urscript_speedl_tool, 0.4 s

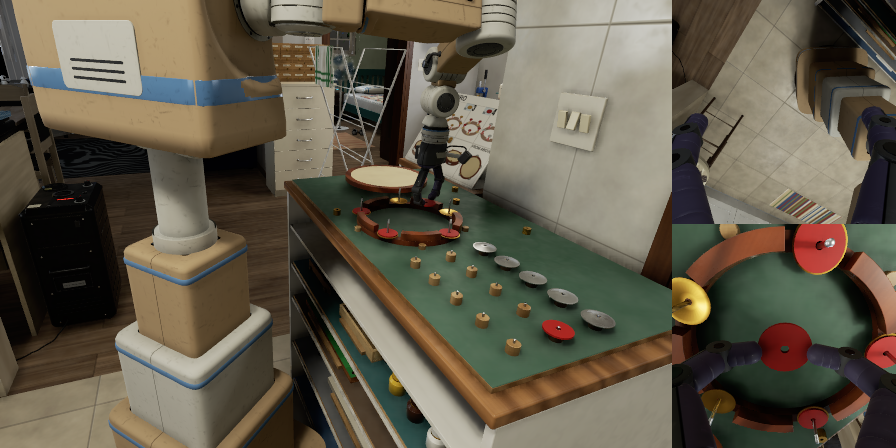R 225 334 911, 0 100 -1, -61 -1 -79, 34, tips 0 -25 130, 0 25 131. L -465 46 1189, 0 100 0, 88 0 -47, 126, tips 0 75 146, 0 -74 147. Base. Camera 1290, 1 40 92, 100 -3 0

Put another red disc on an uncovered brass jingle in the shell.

speedl(in_tool([-0.208, -0.156, 0.001, 0.00, -0.01, -0.09]), a=5) # right
rq_move(217) # right
set_thumb([0.000, 0.000, 0.000]) # right
set_index([0.000, 0.003, 0.001]) # right
speedl(in_tool([0.000, -0.001, 0.000, 0.00, 0.00, 0.00]), a=5) # left
rq_move(0) # left
set_thumb([0.000, 0.000, 0.000]) # left
set_index([0.000, 0.000, 0.000]) # left
set_base([0.000, 0.000, 0.000])
